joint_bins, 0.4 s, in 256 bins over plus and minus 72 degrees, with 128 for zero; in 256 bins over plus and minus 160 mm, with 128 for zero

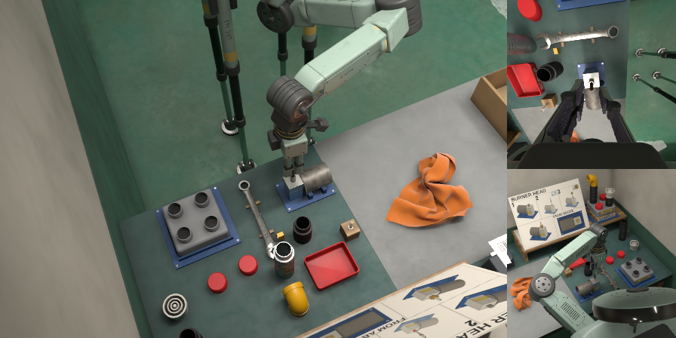R joints -36 114 80 103 65 93 -155, 663 -161 168, 1 0 -100, -100 8 -1, 26. Torso joints 586. Camera 1213 -384 1184, -49 12 -87, 35 93 -7

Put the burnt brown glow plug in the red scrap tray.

128 127 129 129 129 127 128 47 128
